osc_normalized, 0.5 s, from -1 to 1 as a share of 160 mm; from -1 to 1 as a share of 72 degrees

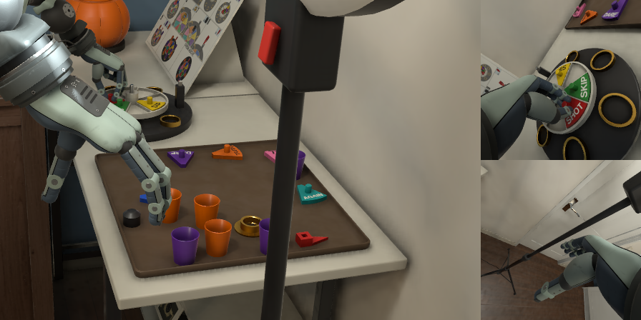R 425 -366 357, 0 0 -100, 100 0 0, 81, tips 13 -10 103, 18 89 104, 3 90 105, -11 90 102. L 189 603 56, 4 1 -100, -95 -30 -4, 5, tips 13 -30 104, 20 -47 106, 5 -48 105, -8 -36 47. Base. Camera 583 -974 707, -6 90 -44, 99 9 6

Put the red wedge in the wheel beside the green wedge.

[0.000, 0.000, 0.000, 0.000, 0.000, 0.000, -1.00, 0.000, 0.000, 0.000, 0.000, 0.000, 0.000, 0.000, 0.000, 0.000, 0.000, 0.000, 0.000, 0.000, 0.000, 0.000, 0.000, 0.000, 0.000, 0.61, -0.002, 0.035, 0.002, -0.004, -0.037, -0.004, 0.000, -0.035, 0.002, 0.000, 0.000, 0.000, 0.000, 0.000, 0.000]
